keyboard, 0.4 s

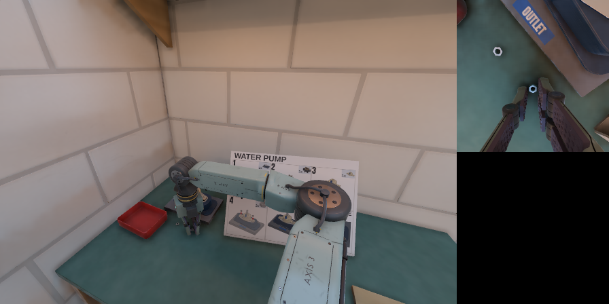R -130 526 443, 0 100 0, 90 0 43, 14. Base. Camera 544, 0 44 90, 100 0 0

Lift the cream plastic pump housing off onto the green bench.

> r3 z8
